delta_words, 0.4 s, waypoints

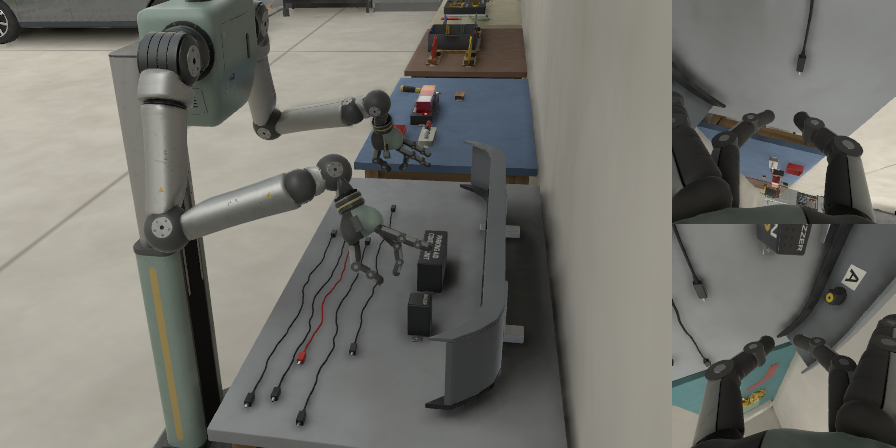R 75 710 1285, 43 80 -41, 89 -45 6, 21, tips 0 -20 144, 23 101 131, 0 18 146, -23 101 131. L 146 751 2012, 23 92 31, -97 17 19, 21, tips 0 20 145, 23 -102 129, 0 -18 147, -23 -102 129. Base. Camera 896, -2 42 91, 100 4 0

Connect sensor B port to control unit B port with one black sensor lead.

R left 67 down 50 near 6 tipaway 7 cw 14 tipleft 17 open 1t500500500i500503497m500501500r500503497 L down 6 tipleft 1 close 1t500500500i500500500m500500500r500500500 B500500500
